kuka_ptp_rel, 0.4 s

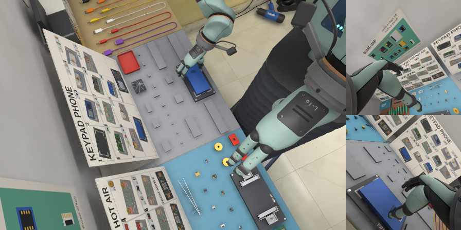R joints 56 86 -112 142 18 -78 142, 270 -321 61, 0 0 -100, 97 -23 0, 63, tips 13 2 105, 18 77 106, 3 77 106. L joints 126 38 -87 90 120 -94 108, 471 -28 463, 0 0 -100, -100 0 0, 81, tips 13 10 103, 18 -89 104, 3 -90 105. Torso joints 354. Base. Camera 614 -52 799, -23 -25 -94, -71 70 -1

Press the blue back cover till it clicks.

R: PTP_REL {A1 3.96, A2 21.48, A3 -1.80, A4 -4.89, A5 -16.26, A6 39.81, A7 -26.57}
R: GRIP(70.2)
L: PTP_REL {A1 -0.06, A2 0.12, A3 0.01, A4 0.07, A5 -0.04, A6 0.04, A7 -0.06}
